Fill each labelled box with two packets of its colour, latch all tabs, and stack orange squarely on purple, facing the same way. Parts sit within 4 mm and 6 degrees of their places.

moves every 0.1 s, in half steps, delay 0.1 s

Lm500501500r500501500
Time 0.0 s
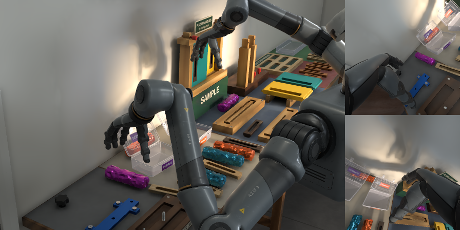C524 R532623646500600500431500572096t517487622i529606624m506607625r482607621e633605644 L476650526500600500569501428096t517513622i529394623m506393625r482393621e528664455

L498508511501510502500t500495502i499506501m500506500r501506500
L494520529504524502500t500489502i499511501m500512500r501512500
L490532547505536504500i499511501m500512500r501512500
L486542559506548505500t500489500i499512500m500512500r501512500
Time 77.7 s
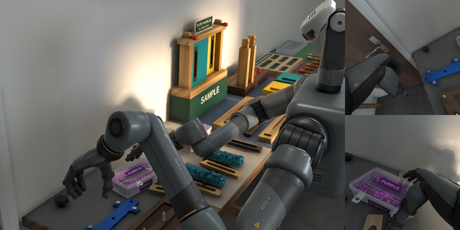C524 R480698584467594488426482565096t517478617i530616618m506617620r481616616e581667636 L455659491501600500596499470047t517486624i526421625m506421624r485421621e535665440

hold
R500498500
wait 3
Rt500506503i499492504m500493503r501493504
Rt500511506m500488505r501488505
Ri499492504
Rt500494497i499494502m500496502r500495502
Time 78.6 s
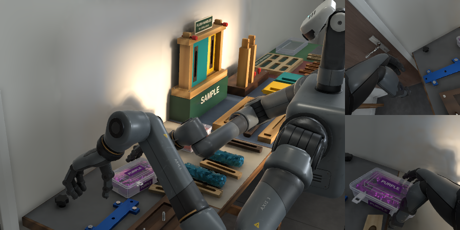C524 R480698584467594488426482565096t517481619i530610621m506611622r482611619e581667636 L455659491501600500596499470047t517486624i526421625m506421624r485421621e535665440

Rt500507502i500495502m500501500r500502500
Rt500527506i499488503m500496500r500495502
Rt501546507i499481505m500490501r500493502
Rt502547504i498476505m500488501r500493502
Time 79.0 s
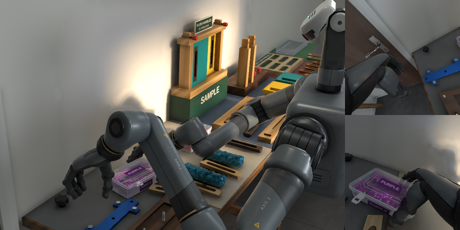C524 R480697584467594488426482565096t516484620i529608622m506607624r482608620e581667636 L455659491501600500596499470047t517486624i526421625m506421624r485421621e535665440

Rt502543503i498474505m500488501
Ri498473505m500487501r500492502
Ri498473505
R500502500500500500500t501533503i499479505m500490501r500495502
Rt500524504i499484504m500493501r500496501
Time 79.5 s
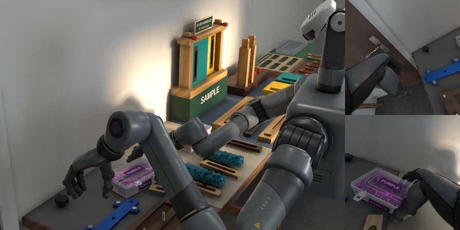C524 R480697584467593488426482565096t517489622i529609622m506607624r482608620e581667636 L455659491501600500596499470047t517486624i526421625m506421624r485421621e535665440

Rt500514503i499488504m500495501r500497501
Rt500507502i499491503m500496501
Rt500504501i500496502m500498500r500498501
Rt500501500i500499500m500499500r500500501
R500500500i500501499m500501499r500501500
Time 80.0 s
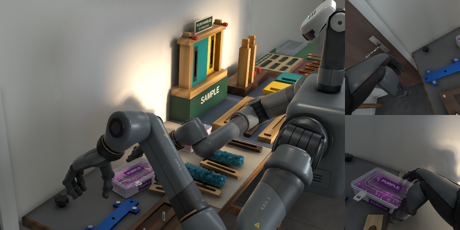C524 R480697584466593488426482564096t517487622i530610621m506609624r482610620e581667636 L455659491501600500596499470047t517486624i526421625m506421624r485421621e535665440

Rt500500501i500502499m500502499r500502499
Rt500499500i500502498m500503498r500502498
Rt500499500i500502498m500503498r500503498
Rt500493497i501507495m500509494r499507494
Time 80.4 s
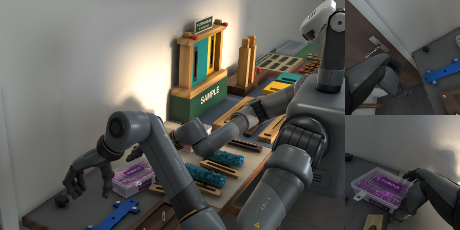C524 R480698584467594488426482564096t517485621i530613620m506611622r481612619e581667636 L455659491501600500596499470047t517486624i526421625m506421624r485421621e535665440

Rt500489494i501508495r499507495
Rt500490494i500504497m500505497r500503497
Rt500497497i500499500m500500501r500499501
R500500500t500500499i500496502m500497502r500497502
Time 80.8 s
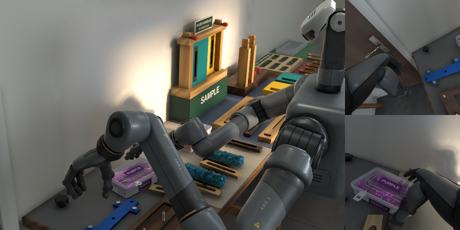C524 R480698584467594488426482565096t517477617i531619615m506619617r481619614e581667636 L455659491501600500596499470047t517486624i526421625m506421624r485421621e535665440

R499500498i500497503m500497502 L500498497
Rt500499499i500498502
hold
R500486500
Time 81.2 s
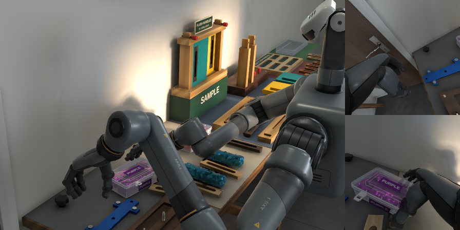C524 R480698583467594488426482565096t517479617i530616617m506617619r481616616e581667636 L455659490501600500596499470047t517486624i526421625m506421624r485421621e535665440

R500462500
R488454487
R463466463e452482468 L501500502
R445484441502502499500e437482447 L500502500
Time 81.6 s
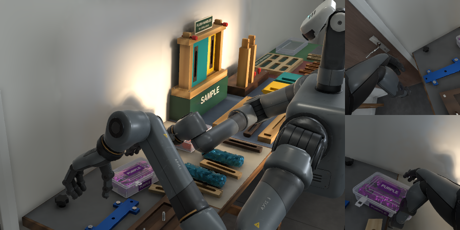C524 R479691582467593488426482565096t518480617i530615618m506616619r481616616e579665635 L455659490501600500596499470047t517486624i526421625m506421624r485421621e535665440

R436494433e435484434
R448506446e453494442
R473522470e479502468
R493536493 L502496503
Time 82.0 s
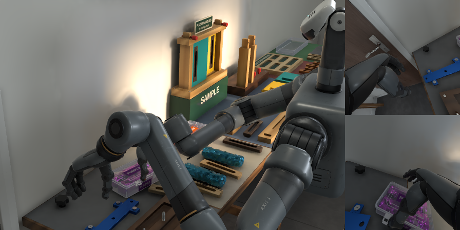C524 R467690570467594489426482565096t518480617i530615618m506616619r481616616e566662623 L455660490501600500596499470047t517486624i526421625m506421624r485421621e535665440

R500538503t499498500
R501532502498502501500 L500500503
hold
hold
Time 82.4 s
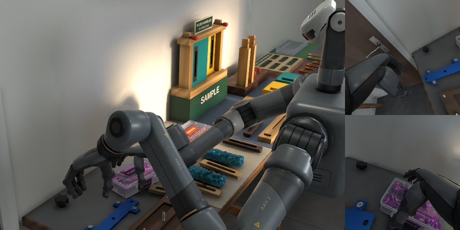C524 R466696569467594489426482565096t517479617i530615618m506616619r481616616e566665621 L455659491501600500596499470047t517486624i526421625m506421624r485421621e535665440

hold
hold
Rt500505503i499494504m500494504r501495503
R499500498t500510505i499488506m500489505r501489505 L500500497
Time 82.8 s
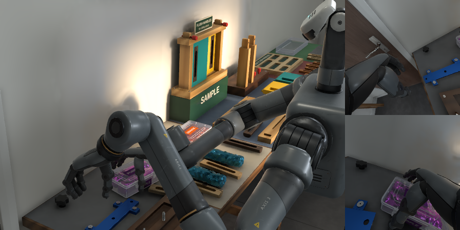C524 R466698569467594488427482566096t517478617i530615618m506616619r481616616e567665621 L455659491501600500596499470047t517486624i526421625m506421624r485421621e535665440

Rt500510505i499491505m500489505r501489505
Rt500497499i499493503m500495502r500496502
Rt501494497i499494503m500495501r500499501
Rt500514503i499484505m500491501r500501500
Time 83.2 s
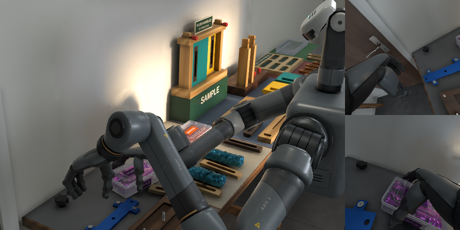C524 R466697569467594488427482566096t516482620i529610622m506607624r482608620e566665621 L455659490501600500596499470047t517486624i526421625m506421624r485421621e535665440

Rt500533506i498478505m500486501r500497501
Rt501546505i498474505m500486500r500495501
Rt501540504i498472505m500485501
Rt501538503i498471505m500483500r500492502
